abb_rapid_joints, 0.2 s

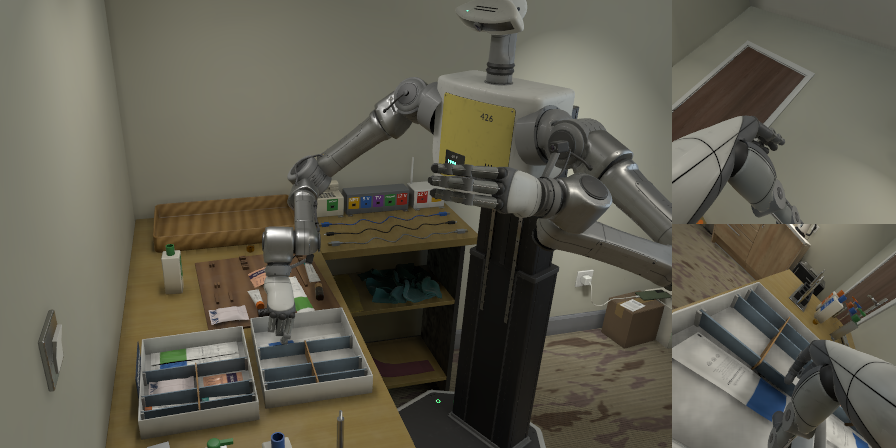R joints 32 42 -55 102 48 -52 -10, 593 -157 47, 7 -13 -99, 44 89 -9, 26, tips 15 20 122, 17 78 124, 7 47 73, -11 45 65. L joints 7 67 0 128 9 -18 135, 592 327 609, 54 -84 -2, -79 -50 -35, 104, tips 9 10 133, 25 -112 135, 7 -113 135, -11 -113 131. Torso joints 860. Base. Camera 1276 918 930, -57 -71 -41, -79 62 1
T_ROB_R: MoveAbsJ [31.7,42.1,-55.4,101.5,47.8,-52.0,-9.5], vmax, fine, tool0;
T_ROB_R: g_MoveTo 26.4;
T_ROB_R: Set_thumb [14.7,19.9,122.1];
T_ROB_R: Set_index [16.9,78.0,124.2];
T_ROB_R: Set_middle [6.7,47.0,72.7];
T_ROB_R: Set_ring [-10.9,44.6,65.1];
T_ROB_L: MoveAbsJ [6.8,66.7,0.1,128.3,9.0,-17.9,134.7], vmax, fine, tool0;
T_ROB_L: g_MoveTo 103.7;
T_ROB_L: Set_thumb [8.8,9.9,133.1];
T_ROB_L: Set_index [24.9,-112.5,134.8];
T_ROB_L: Set_middle [6.5,-112.5,135.3];
T_ROB_L: Set_ring [-11.4,-113.2,131.3];
Set_torso [860.0];
Set_base [0.0,0.0,0.0];

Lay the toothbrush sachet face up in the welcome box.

T_ROB_R: g_MoveTo 34.3;
T_ROB_R: Set_thumb [12.6,13.9,128.1];
T_ROB_R: Set_index [15.9,86.0,127.2];
T_ROB_R: Set_middle [6.7,47.0,77.7];
T_ROB_R: Set_ring [-10.9,43.6,69.1];
